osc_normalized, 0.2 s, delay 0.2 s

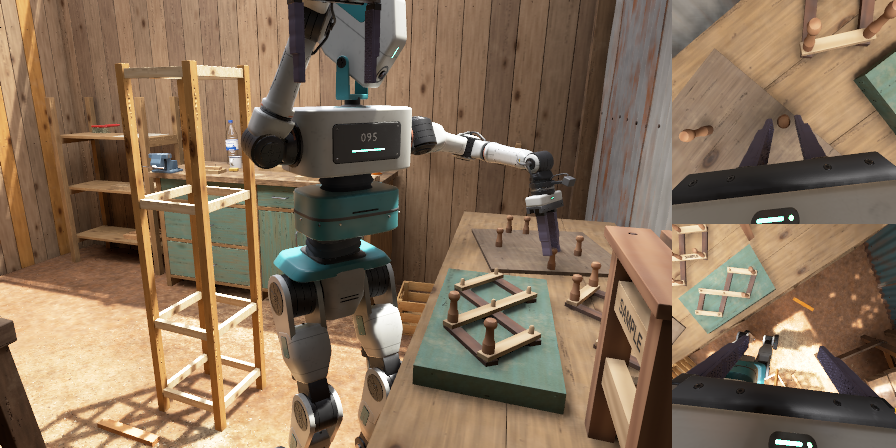R 405 -241 544, 0 0 -100, 0 -100 0, 128. L 321 531 69, 25 4 -97, 18 -98 0, 40. Base. Camera 1126 -659 515, -83 48 -27, 50 87 -1

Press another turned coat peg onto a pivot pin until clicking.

[0.000, 0.000, 0.000, 0.000, 0.000, 0.000, -1.00, 0.016, 0.004, -0.063, 0.000, 0.000, 0.000, 0.38, 0.000, 0.000, 0.000]
